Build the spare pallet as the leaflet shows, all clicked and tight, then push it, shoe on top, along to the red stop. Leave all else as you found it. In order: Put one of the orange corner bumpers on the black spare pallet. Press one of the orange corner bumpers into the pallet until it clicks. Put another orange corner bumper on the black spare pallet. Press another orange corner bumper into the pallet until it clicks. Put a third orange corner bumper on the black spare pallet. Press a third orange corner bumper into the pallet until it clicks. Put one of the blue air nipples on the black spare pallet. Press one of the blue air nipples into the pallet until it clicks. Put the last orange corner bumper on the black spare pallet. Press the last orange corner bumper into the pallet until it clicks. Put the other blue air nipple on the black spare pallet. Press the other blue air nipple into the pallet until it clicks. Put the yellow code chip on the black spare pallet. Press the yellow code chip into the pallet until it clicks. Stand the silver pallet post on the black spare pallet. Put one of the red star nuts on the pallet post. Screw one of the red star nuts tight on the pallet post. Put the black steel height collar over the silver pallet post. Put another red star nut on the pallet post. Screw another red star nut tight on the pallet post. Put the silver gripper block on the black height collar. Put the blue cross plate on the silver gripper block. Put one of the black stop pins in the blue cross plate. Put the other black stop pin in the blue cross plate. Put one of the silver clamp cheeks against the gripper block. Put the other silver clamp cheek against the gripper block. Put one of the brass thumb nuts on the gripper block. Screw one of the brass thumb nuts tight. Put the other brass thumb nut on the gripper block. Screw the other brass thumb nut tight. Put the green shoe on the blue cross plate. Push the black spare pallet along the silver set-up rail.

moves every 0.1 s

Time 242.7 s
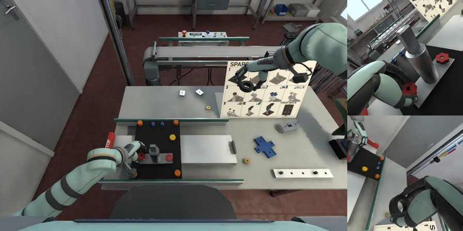C556 R560594348500600500414500550038t513513604i518563605m503564605e621558279 L465651307521598494474500403025t513479605i520443606m505442605e394612237 E500554

hold
hold
L500504499
L501508499
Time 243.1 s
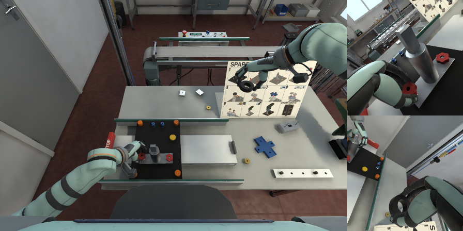C556 R560594348500600500414500550038t513513604i518563605m503564605e621558279 L465652307521598494474500403025t513479605i520443606m505442605e394613237 E500554

L500508499
L499508499
hold
hold
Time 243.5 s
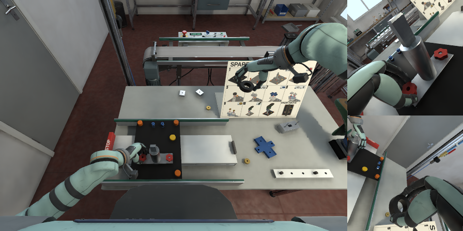C556 R560594348500600500414500550038t513513604i518563605m503564605e621558279 L465655307521598494474500403025t513479605i520443606m505442605e395613236 E500554

hold
hold
hold
L499499500
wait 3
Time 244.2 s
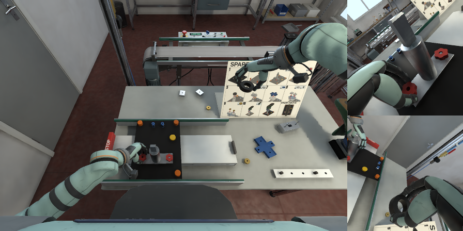C556 R560594348500600500414500550038t513513604i518563605m503564605e621558279 L465655307521598494474500403025t513479605i520443606m505442605e395613237 E500554

Le493495507
Le483488519
Le479483527
Le480481529
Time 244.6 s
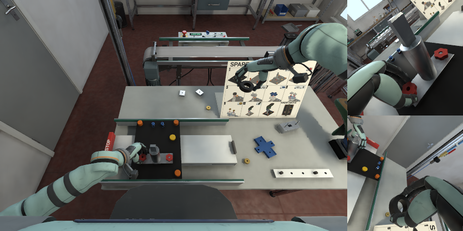C556 R560594348500600500414500550038t513513604i518563605m503564605e621558279 L465655307521598495474500403025t513479605i520443606m505442605e389609244 E500554

L499498499e486485522
Le494493510
hold
hold
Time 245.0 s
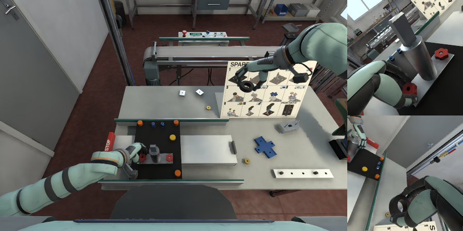C556 R560594348500600500414500550038t513513604i518563605m503564605e621558278 L465655307521598495474500403025t513479605i520443605m505442605e386605249 E500554

hold
L499500499
L499502499t502485496i499508498m500507497
hold
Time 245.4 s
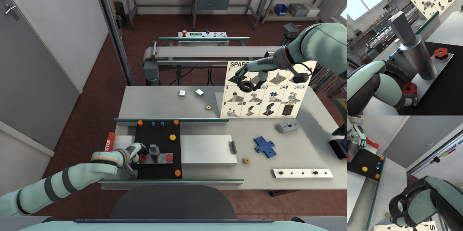C556 R560594348500600500414500550038t513513604i518563605m503564605e621558279 L465656307521598494474500403025t513479605i520443606m505442605e386605249 E500554

L499499499500503500500
L500499499500519500500
L500499500500537500500
L500499500499544500500
